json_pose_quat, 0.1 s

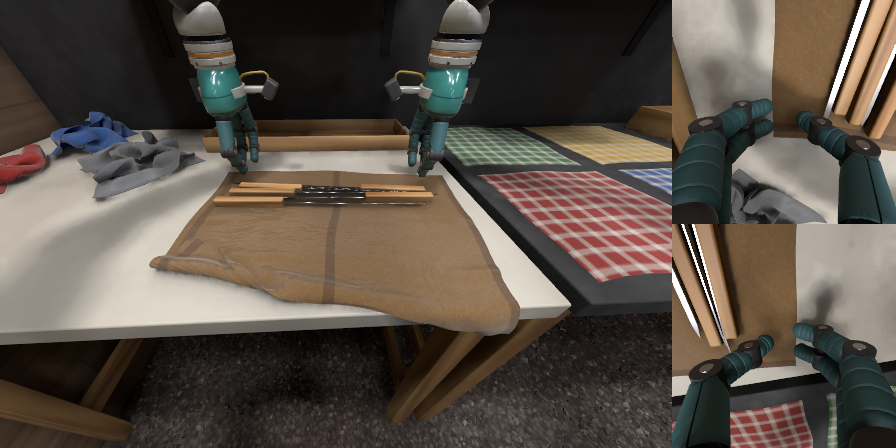R 569 -179 34, 5 0 -100, 99 -11 5, 18, tips 0 -19 145, 12 17 146, -12 17 146. L 601 146 33, 8 0 -100, -100 3 -8, 22, tips 0 21 145, 12 -19 146, -12 -18 146. Base. Head -3 40. Camera 193 -4 211, 76 -4 -64, -5 -100 0
{"right": {"position": [0.569, -0.179, 0.034], "rotation": [0.017, 0.746, 0.666, 0.021], "gripper": 0.018, "thumb": [0.000, -0.019, 0.145], "index": [0.012, 0.017, 0.146], "middle": [-0.012, 0.017, 0.146]}, "left": {"position": [0.601, 0.146, 0.033], "rotation": [0.028, -0.695, 0.718, -0.030], "gripper": 0.022, "thumb": [0.000, 0.021, 0.145], "index": [0.012, -0.019, 0.146], "middle": [-0.012, -0.018, 0.146]}, "base": [0.000, 0.000, 0.000], "head": [-0.051, 0.698]}

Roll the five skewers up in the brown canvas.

{"right": {"position": [0.569, -0.178, 0.033], "rotation": [0.018, 0.745, 0.666, 0.022], "gripper": 0.024, "thumb": [0.000, -0.021, 0.145], "index": [0.012, 0.020, 0.147], "middle": [-0.012, 0.020, 0.147]}, "left": {"position": [0.601, 0.147, 0.032], "rotation": [0.028, -0.696, 0.717, -0.029], "gripper": 0.024, "index": [0.012, -0.020, 0.147], "middle": [-0.012, -0.020, 0.146]}, "head": [-0.049, 0.695]}
